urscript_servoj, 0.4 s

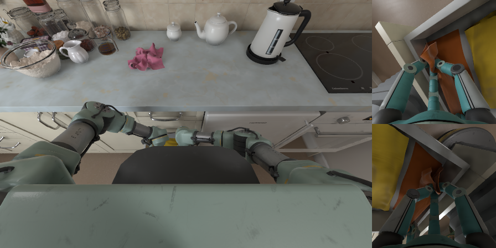R joints 41 6 -93 69 81 -85 -85, 319 12 559, -21 0 -98, -98 1 21, 0, tips 0 -3 148, 9 8 148, -5 4 148. L joints 59 17 -129 81 -128 71 62, 318 190 559, -22 27 -94, 98 7 -21, 2, tips 0 7 148, 8 -5 147, -8 -6 148. Torso joints 369. Base. Head 0 60. Camera 92 1 1386, 50 0 -87, 0 -100 0
servoj([0.7096, 0.1039, -1.6203, 1.2110, 1.4175, -1.4887, -1.4849]) # right
rq_move(255) # right
set_thumb([0.000, -0.003, 0.148]) # right
set_index([0.009, 0.008, 0.148]) # right
set_middle([-0.005, 0.004, 0.148]) # right
servoj([1.0384, 0.3042, -2.2496, 1.4055, -2.2405, 1.2335, 1.0887]) # left
rq_move(252) # left
set_thumb([0.000, 0.007, 0.148]) # left
set_index([0.008, -0.005, 0.147]) # left
set_middle([-0.008, -0.006, 0.148]) # left
set_torso([0.369])
set_base([0.000, 0.000, 0.0000])
set_head([-0.0020, 1.0459])

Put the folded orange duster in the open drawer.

servoj([0.7041, 0.0960, -1.6174, 1.1837, 1.4204, -1.4804, -1.5064]) # right
rq_move(156) # right
set_thumb([0.000, 0.032, 0.118]) # right
set_index([-0.031, -0.019, 0.104]) # right
set_middle([0.033, -0.019, 0.103]) # right
servoj([1.0273, 0.2981, -2.2479, 1.3812, -2.2316, 1.2274, 1.0723]) # left
rq_move(162) # left
set_thumb([0.000, -0.029, 0.119]) # left
set_index([-0.031, 0.018, 0.106]) # left
set_middle([0.034, 0.019, 0.103]) # left
set_base([0.000, 0.000, -0.0002])
